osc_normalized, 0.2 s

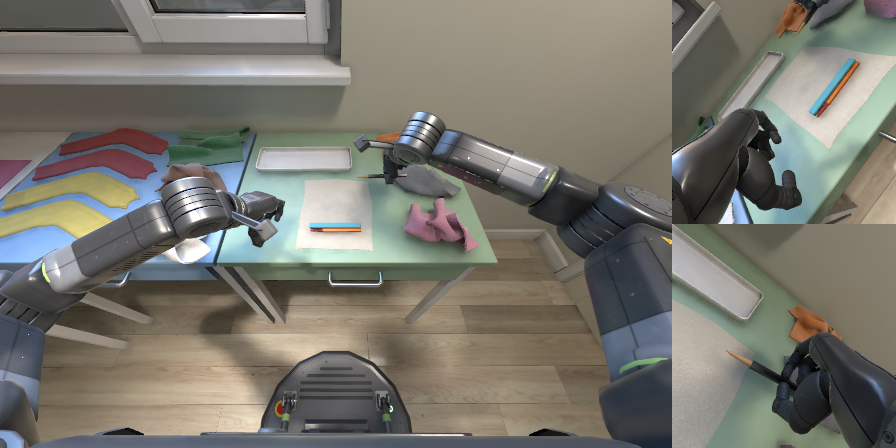R 603 -134 838, 1 0 -100, 100 -4 1, 0, tips 17 35 106, 19 55 108, 6 45 64, -10 42 58, -22 41 52. L 435 156 829, 0 0 -100, -93 37 0, 24, tips 17 -20 106, 17 -75 108, 6 -43 74, -10 -40 66, -22 -39 60. Base. Head 0 48. Camera 125 7 1291, 58 0 -82, 0 -100 1

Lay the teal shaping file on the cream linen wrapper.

[0.017, -0.015, -0.015, 0.003, 0.005, 0.000, 1.00, 0.000, 0.000, 0.000, 0.000, 0.000, 0.000, 0.000, 0.000, 0.000, 0.000, 0.000, 0.000, 0.000, 0.000, 0.000, 0.016, -0.015, -0.006, 0.003, 0.005, 0.000, 0.50, 0.000, 0.000, 0.000, 0.000, 0.000, 0.000, 0.000, 0.000, 0.000, 0.000, 0.000, 0.000, 0.000, 0.000, 0.000, 0.007, -0.010, -0.001, 0.000, 0.000]
